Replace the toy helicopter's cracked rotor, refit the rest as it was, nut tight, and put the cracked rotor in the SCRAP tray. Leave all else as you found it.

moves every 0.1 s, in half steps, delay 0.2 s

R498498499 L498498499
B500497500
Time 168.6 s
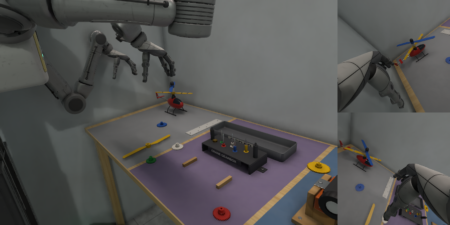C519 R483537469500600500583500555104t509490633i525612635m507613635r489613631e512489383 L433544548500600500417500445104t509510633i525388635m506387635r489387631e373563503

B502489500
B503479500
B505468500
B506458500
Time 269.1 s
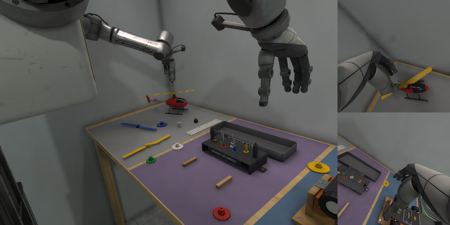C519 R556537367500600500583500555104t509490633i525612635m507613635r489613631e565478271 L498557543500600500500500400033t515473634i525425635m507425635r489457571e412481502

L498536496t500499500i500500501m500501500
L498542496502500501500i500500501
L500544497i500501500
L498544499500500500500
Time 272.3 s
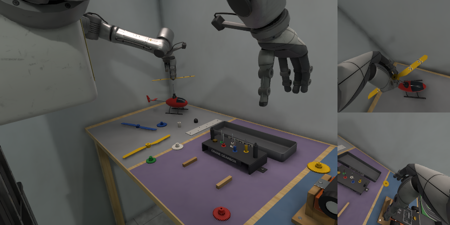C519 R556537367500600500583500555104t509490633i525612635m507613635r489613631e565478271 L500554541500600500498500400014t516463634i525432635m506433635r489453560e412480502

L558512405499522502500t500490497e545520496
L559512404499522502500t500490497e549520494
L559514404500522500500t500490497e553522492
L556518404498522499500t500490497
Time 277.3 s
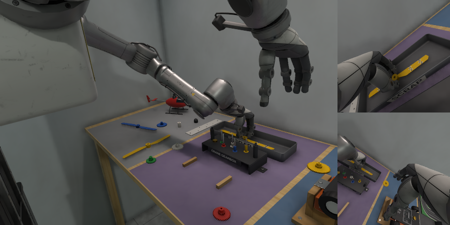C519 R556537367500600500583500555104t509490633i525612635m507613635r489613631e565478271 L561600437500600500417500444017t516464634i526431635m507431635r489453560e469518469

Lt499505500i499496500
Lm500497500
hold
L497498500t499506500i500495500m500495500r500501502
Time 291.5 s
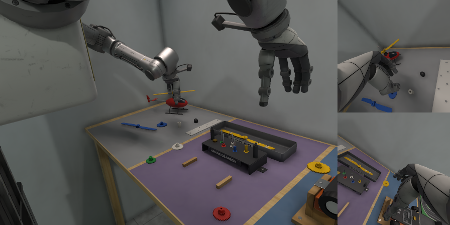C519 R556537367500600500583500555104t509490633i525612635m507613635r489613631e565478271 L501572494500600500494500400030t515472634i525426636m507426636r489456571e421496499

L498544496e508524491
L497522497e504512495
hold
hold
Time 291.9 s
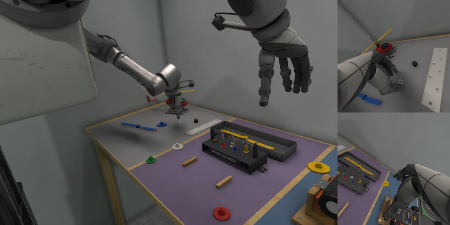C519 R556537367500600500583500555104t509490633i525612635m507613635r489613631e565478271 L501588487500600500494500400030t515472634i525426636m507426636r489456571e425505496

hold
L499512502t500499500i500502500m500502500
L497528503t500497499m500502499
L499536502t500493499i500504499m500504499r500500497
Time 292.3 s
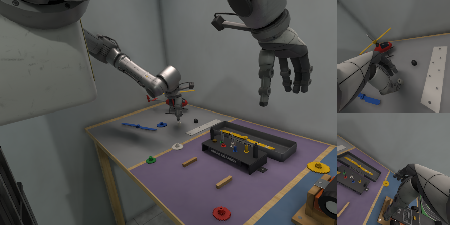C519 R556537367500600500583500555104t509490633i525612635m507613635r489613631e565478271 L501590487500600500494500400030t515472634i525426636m507426636r489456571e425505496

L497538500t500499501i500502500m500502500r500501500
L497534500t499501501m500500501r500500501
L498526499t500497499i500504499m500502499r500500499
Lt500499500i500501500m500501500r500500501
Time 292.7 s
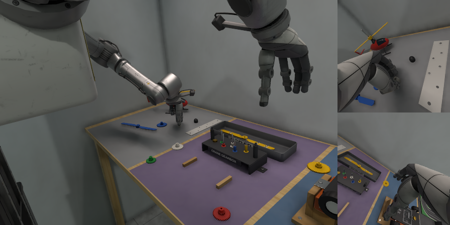C519 R556537367500600500583500555104t509490633i525612635m507613635r489613631e565478271 L501597488500600500494500400022t516468634i525430635m507430635r489457570e425510494

L497504497r500500501
Lr500500501
Lt500498500i500503500m500502500
Lt501495500i500505500m500505500
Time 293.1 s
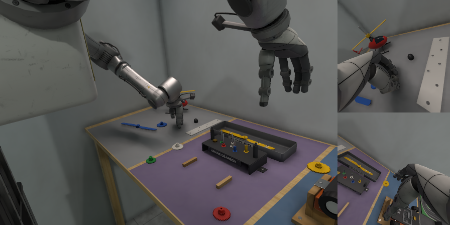C519 R556537367500600500583500555104t509490633i525612635m507613635r489613631e565478271 L501601487500600500494500400022t515468634i525431635m507430635r489457571e425512493

Li500505500m500505500
Lt501496500i500505500m500505500
Lt501496500i500505500m500505500
Lt501496500i500506500m500505500
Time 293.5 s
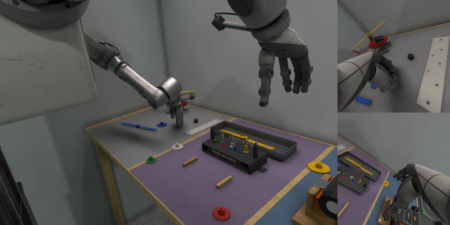C519 R556537367500600500583500555104t509490633i525612635m507613635r489613631e565478271 L501601487500600500494500400014t516464634i526435636m507434635r489457571e425512493

Lt500501500i500506500m500500499
Lt500497499i500502499m500502499
Lt501491497i499502498m500504498r500500498
Lt501492498i499500499m500503499r500500497
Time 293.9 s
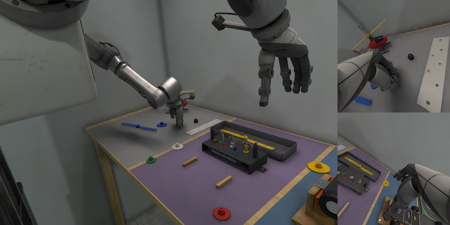C519 R556537367500600500583500555104t509490633i525612635m507613635r489613631e565478271 L501601487500600500494500400009t516464635i526440636m507438636r489457571e425512493

Lr500500497
Lt500495499i499502499r500500497
Li499503499r500500497
hold
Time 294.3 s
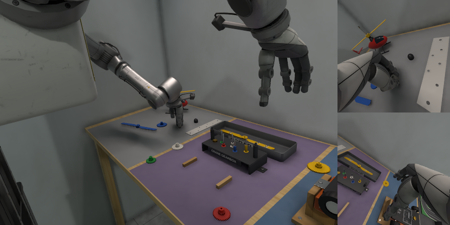C519 R556537367500600500583500555104t509490633i525612635m507613635r489613631e565478271 L501601487500600500494500400008t516462634i526439636m507438635r489457568e425512493

Li500503499r500499498
hold
hold
L499498502
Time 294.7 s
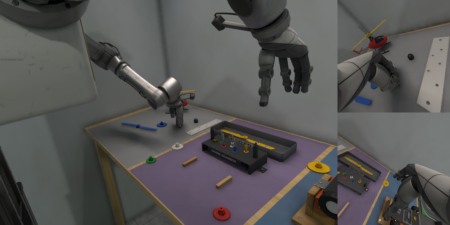C519 R556537367500600500583500555104t509490633i525612635m507613635r489613631e565478271 L501601487500600500494500400008t516462634i525439635m507438635r489456565e425512493

hold
hold
hold
L498478499e503484505
L498452499e500470513
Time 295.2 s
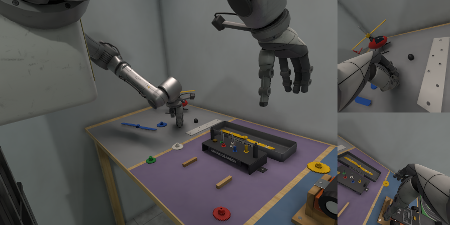C519 R556537367500600500583500555104t509490633i525612635m507613635r489613631e565478271 L501601488500600500494500400008t516462634i526440635m507438635r489456565e425512493

L499428502500502500500t500494498e493458518
L498412506500506500500r500499499e488448521
L497404519500508500500t501493498m500504499e481436523
L497404534500510500500t501493498i499503499r500499498e476432522
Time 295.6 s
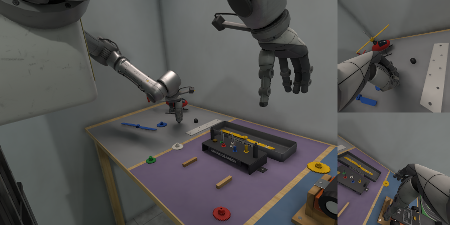C519 R556537367500600500583500555104t509490633i525612635m507613635r489613631e565478271 L501592488500600500494500400008t516462634i526440635m507438635r489456565e424506496

L497414557499512502500t501493498e468430520
L496428577499514502500t501493498e460432516
L495438590500514500500t501493498r500500499
L494446594500512500500
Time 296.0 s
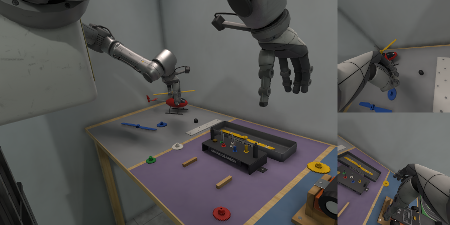C519 R556537367500600500583500555104t509490633i525612635m507613635r489613631e565478271 L501572495500600500486500401007t516462634i526439635m507438636r489454563e418492500

L495452597500512500500
L495456597501514498500
L494462601501512498500e480466502
L493472599501510498500
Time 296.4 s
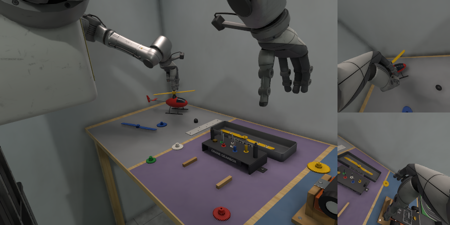C519 R556537367500600500583500555104t509490633i525612635m507613635r489613631e565478271 L500561516499600499476499403007t516462634i526439635m507438636r489454562e409480502

L495484587501510498500
L494496573501508498500
L497510547
L496518523501502498500
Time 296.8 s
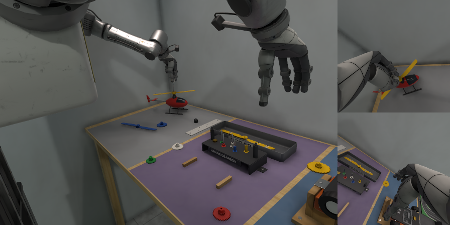C519 R556537367500600500583500555104t509490633i525612635m507613635r489613631e565478271 L499555537499600499468499405007t517462634i526439635m507438636r489454562e406475502

L498512506
hold
L500498497
hold
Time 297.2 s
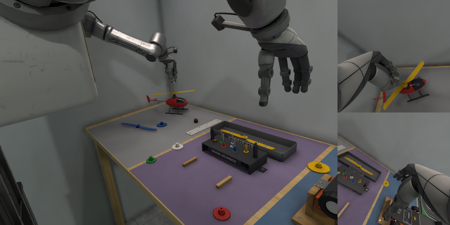C519 R556537367500600500583500555104t509490633i525612635m507613635r489613631e565478271 L499558544500600499466499406007t517462634i526439635m507438636r489454562e406476502

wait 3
L498498496
hold
L500496497
hold
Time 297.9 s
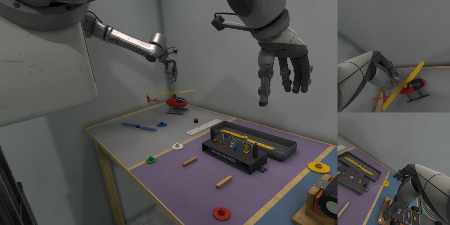C519 R556537367500600500583500555104t509490633i525612635m507613635r489613631e565478271 L499558544500600500466500406007t517462634i526439635m507438636r489454562e406477502

hold
L498502496
L498506496t501493498m499505497
L498508496
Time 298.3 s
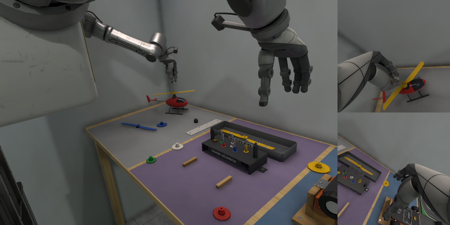C519 R556537367500600500583500555104t509490633i525612635m507613635r489613631e565478271 L499558544500600500466500406007t517462634i526439635m507438636r489454562e406477502

L500508497
hold
Lt500493498m500503499
hold
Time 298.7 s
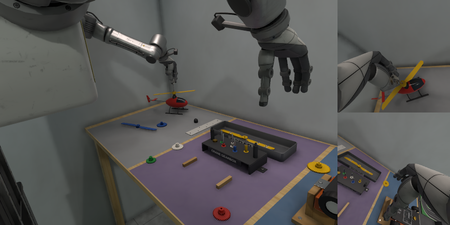C519 R556537367500600500583500555104t509490633i525612635m507613635r489613631e565478271 L499559544500600500466500406007t516462634i526440635m506439635r489454562e406478502

hold
L497512497
L498528499
L498538499
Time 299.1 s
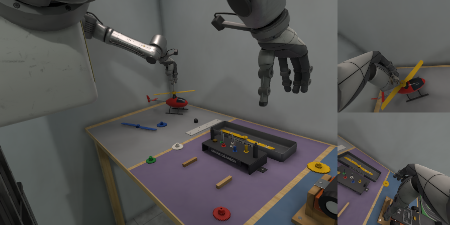C519 R556537367500600500583500555104t509490633i525612635m507613635r489613631e565478271 L499560544500600500466500406007t517462634i526439635m506438635r489454562e406478502

L498536499e518520500
L498528496
L500518497t500495499i499502500m500503499
L498510499t500498500i500501500m500501500
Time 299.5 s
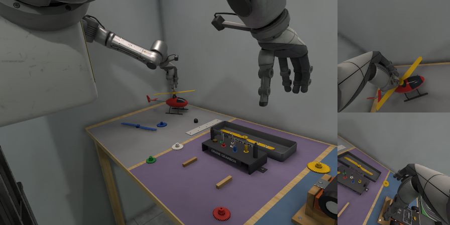C519 R556537367500600500583500555104t509490633i525612635m507613635r489613631e565478271 L499566544500600500466500406007t516462634i526439635m506438635r489454562e408482502

L498504499t500501500i500500499m500499500
Li500499500
Lt500501500i500499500m500499500
Lt500501500i500498500m500499500
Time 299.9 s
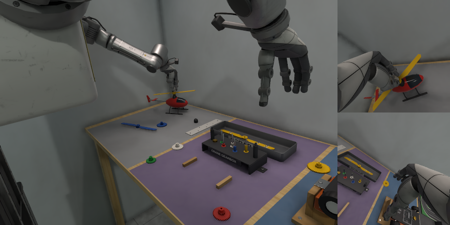C519 R556537367500600500583500555104t509490633i525612635m507613635r489613631e565478271 L499571544500600500466500406009t516463635i526439636m506437636r489454562e409483502

Lt500503500i500497500m500497500
Lt499506500i500492500m500493500r500501503
Lt499508500i500490500m500491500r500501505
Lr500501506
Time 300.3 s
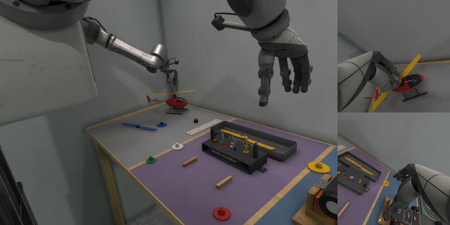C519 R556537367500600500583500555104t509490633i525612635m507613635r489613631e565478271 L499571544500600500466500406011t516464634i526437635m506436635r489454562e409483502

Lr500501506
L500494497t500499500i499500500m501500500
L500480497t500502500i500498500m500498500
L497460497m500498500r500500501
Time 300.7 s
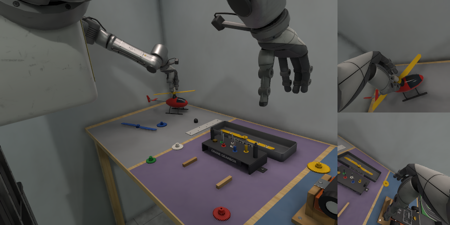C519 R556537367500600500583500555104t509490633i525612635m507613635r489613631e565478271 L499571544500600500466500406029t515472634i526427635m506427635r489456569e409483502

L494438495
L488426490
L467442470500504500500
L441470449499508502500e443460497
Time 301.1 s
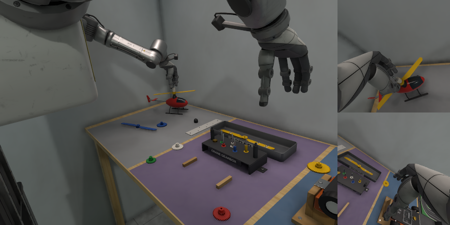C519 R556537367500600500583500555104t509490633i525612635m507613635r489613631e565478271 L498563543500600500466500406032t515474634i526425635m507425635r489456571e407479502

L426498439499510502500
L422518435500510500500
L424534435499512502500
L426540436499514502500
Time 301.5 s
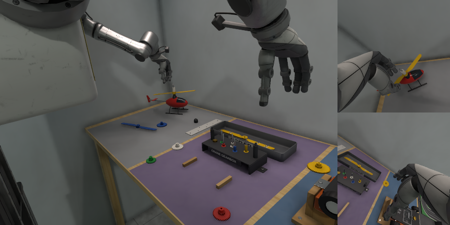C519 R556537367500600500583500555104t509490633i525612635m507613635r489613631e565478271 L488556534500600500461500408033t515474634i526425635m507425635r489456571e394471501

L426544436497512500500
L427544437497512500500
L429546438497512500500
L431550440500512500500e468498489
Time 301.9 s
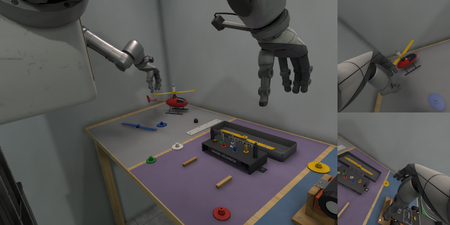C519 R556537367500600500583500555104t509490633i525612635m507613635r489613631e565478271 L472564521500600501453500412033t515474634i526425635m507425635r489456571e381470498

L432556441500512500500e475508490
L437558445499512502500
L445562454497508500500
L458560465498508499500
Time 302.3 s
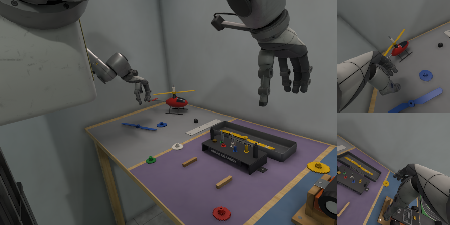C519 R556537367500600500583500555104t509490633i525612635m507613635r489613631e565478271 L459573510500600501446501416033t515474634i526425635m507425635r489456571e373470495

L475550480
L491540490
L498522496
hold
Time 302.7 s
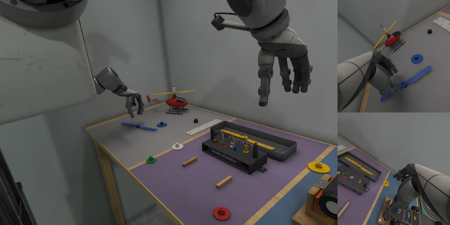C519 R556537367500600500583500555104t509490633i525612635m507613635r489613631e565478271 L449587501500600500441500419033t515474634i526425635m507425635r489456571e370476493

hold
hold
L497512497500496500500t500498500i500501500m500501500
L497528497500492500500
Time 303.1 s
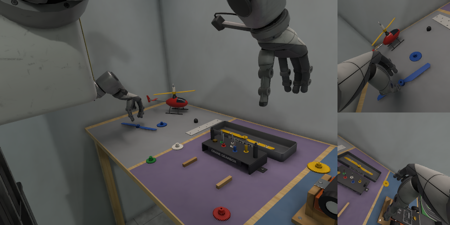C519 R556537367500600500583500555104t509490633i525612635m507613635r489613631e565478271 L448590501500600500441500419033t515474634i526425635m507425635r489456571e370479493

L498536499i500501500
L498538499t500498500i500502500m500502500
L498532499t500497500i500501500m500501500
L498524496t501493498i500503499m500503499r500500499
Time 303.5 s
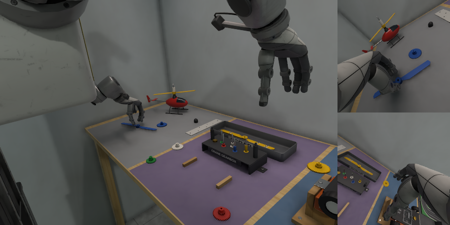C519 R556537367500600500583500555104t509490633i525612635m507613635r489613631e565478271 L448597501500600500444500417030t515472634i526426635m507426635r489456571e371484494

L500512497t500499500i500501500m500501500r500500501
Lt500497499i500502499m500502499r500500499
Lt500494499i499504500m500503499r500500497
L498498499t501491497i499505499m500505498
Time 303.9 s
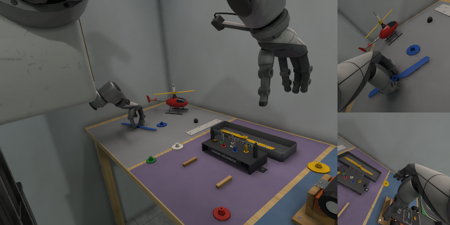C519 R556537367500600500583500555104t509490633i525612635m507613635r489613631e565478271 L448601500500600500444500417023t516468634i526429635m507428635r489456571e372489493

Lt500492498m500504499r500500497
Lt500494498i500503499r500500497
L498498499t500495499r500500497
Lt500495499m500503499r500499497
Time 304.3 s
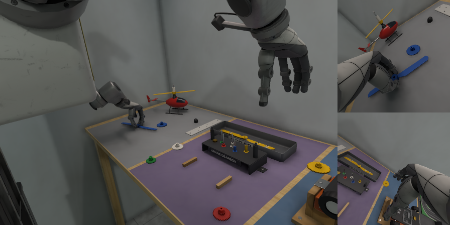C519 R556537367500600500583500555104t509490633i525612635m507613635r489613631e565478271 L448601501500600500444500417016t516463632i525432635m507431634r489456567e372489493

Lt500495499r500499497
Lt500494498i499503499r500499497
Lt500494498m500504499r500499497
Lt500494498
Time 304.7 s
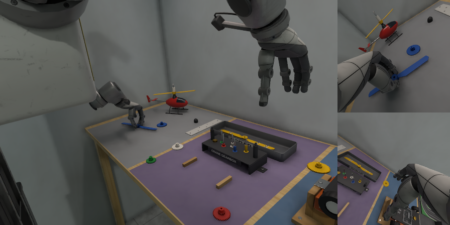C519 R556537367500600500583500555104t509490633i525612635m507613635r489613631e565478271 L448601501500600500444500417015t516463633i525432634m507431634r489455563e372489493

L498494499t500494499r500499499
L498478499t500494498r500499499e506480505
L500456497t500494498m500503499e499464504
L501436496t500493498e492454501
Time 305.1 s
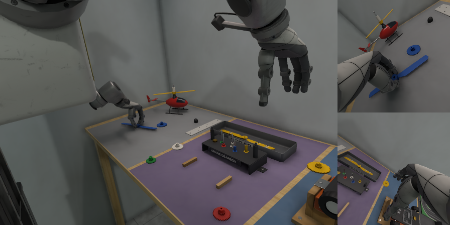C519 R556537367500600500583500555104t509490633i525612635m507613635r489613631e565478271 L448601501500600500444500417015t516463633i525432634m507432634r489454561e372488493

L500422497t500493498e486440498
Re502498501 L498414499t500493498e487434497
L502412501t500494499i500504500
L515418510t500494499
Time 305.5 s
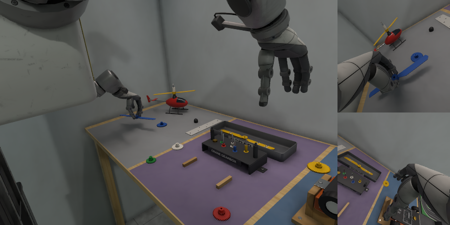C519 R556537367500600500583500555104t509490633i525612635m507613635r489613631e565478271 L448589501500600500444500417015t516463633i525432634m507432634r489453560e370478494

L530424523t500493498m500504499
L548430540500504500500t500492498m500505499
L560438550500506500500t500492498i500504499
L566444555500506500500t500492498
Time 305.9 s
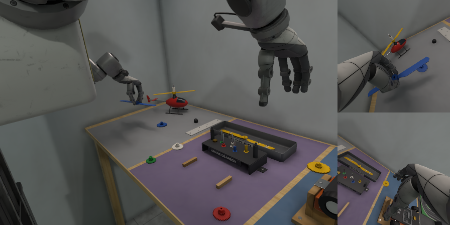C519 R556537367500600500583500555104t509490633i525612635m507613635r489613631e566478271 L453569504500600500443500418015t516463633i525432635m507432634r489453560e368465492

L570450556500506500500t500491498i499505499
L572460560503504500500t500491497m500505498
L574470561503504500500t500491497e552514522
L575478563501506498500t500491497m499506498e562516523
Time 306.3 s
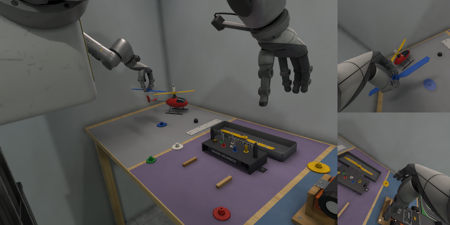C519 R556537367500600500583500555104t509490633i525612635m507613635r489613631e566478271 L465559515500600499440499420015t516463634i526433635m507432635r489453560e373463494

L578486565501506498500t500491497
L577494564503506500500t500491497
L574498561503504500500t500491497
L563500552501504498500t500491497
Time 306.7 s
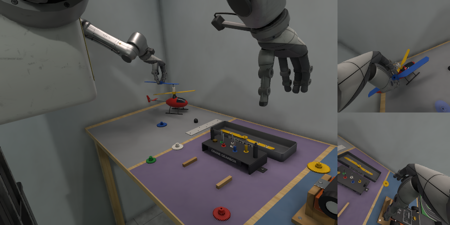C519 R556537367500600500583500555104t509490633i525612635m507613635r489613631e566478271 L484555531500600499436499423014t516463633i525433635m506433635r489453560e385466499

L549502541t500491497
L529510524503502500500t500491497
L512518510t500491497
L502514501t500491498
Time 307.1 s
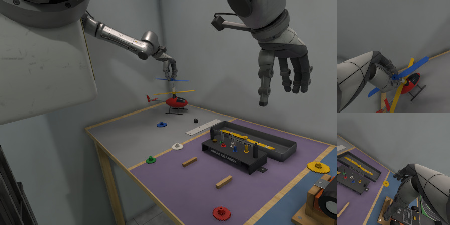C519 R556537367500600500583500555104t509490633i525612635m507613635r489613631e566478271 L496555541500600499434499425014t516463633i525433635m506433635r489453560e398471502

Lt500491498
Lt500490497
Lt500490497
Lt500490497
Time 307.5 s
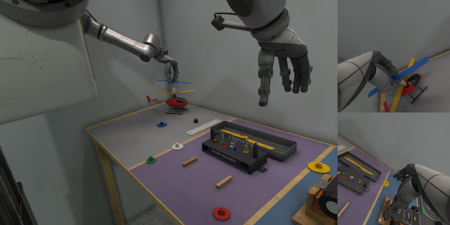C519 R556537367500600500583500555104t509490633i525612635m507613635r489613631e565478271 L498558543500600500434500425015t516464634i525433635m506433635r489453560e400473502

L500498500t500491497
L502498501t500491497
Lt500490497
Lt500490497
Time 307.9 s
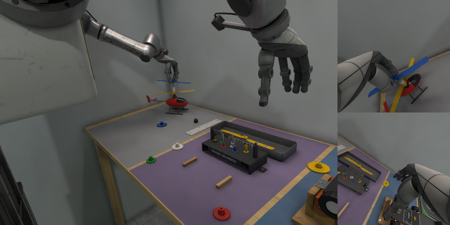C519 R556537367500600500583500555104t509490633i525612635m507613635r489613631e565478271 L498558543500600500434500425014t516463633i525433635m506433635r489453560e401474502

Lt500491497
Lt500491497
L498498499t500491497
L497502497t500491497
L497506497t500491497
L498508496t500491497
L500506497t500491497
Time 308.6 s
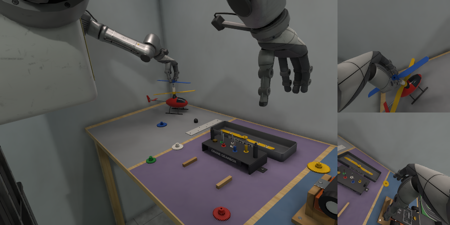C519 R556537367500600500583500555104t509490633i525612635m507613635r489613631e565478271 L498558543500600500434500425014t516463633i525433635m506433635r489453560e401474502

L500504497t500491498
Lt500491498
Lt500491497
Lt500490497
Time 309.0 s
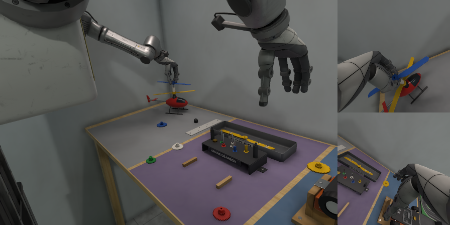C519 R556537367500600500583500555104t509490633i525612635m507613635r489613631e565478271 L498560543500600500434500425015t516464633i525433635m506433635r489453560e401475502

L497498497t500490497
L498508499t500491497e510500501
L498516499t500491497
L500516497t499491497
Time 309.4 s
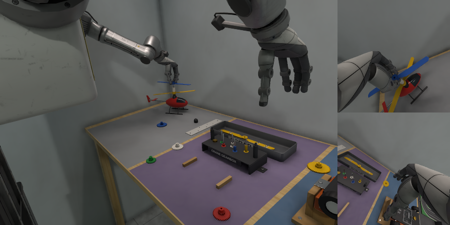C519 R556537367500600500583500555104t509490633i525612635m507613635r489613631e565478271 L498560543500600500434500425014t516463633i525433635m506433635r489453560e401475502

L497514497t500493499i500503499m500504499
L498508499t500498500i500501500m500501500
Lt500501500i500499500m500499500
L498500496
